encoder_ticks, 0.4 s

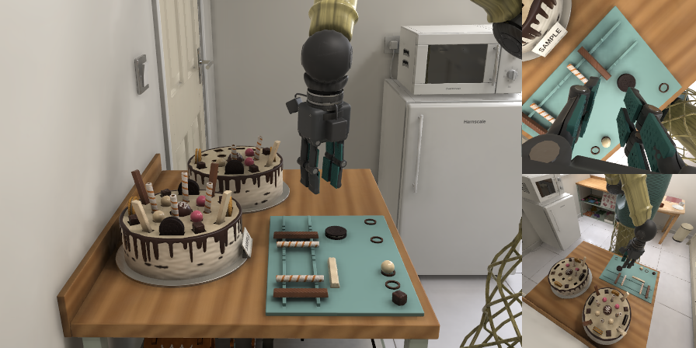R joints 137 8 28 115 131 43 -42, 636 -72 150, -2 -13 -99, -98 -18 5, 35. Torso joints 704. Base. Camera 1002 799 512, -26 -90 -35, -96 28 -2
3610,2143,2372,3359,3540,2542,1570,35,704,0,0,2048

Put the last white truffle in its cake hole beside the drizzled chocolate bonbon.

3577,2074,2435,3390,3514,2457,1587,35,704,0,0,2048
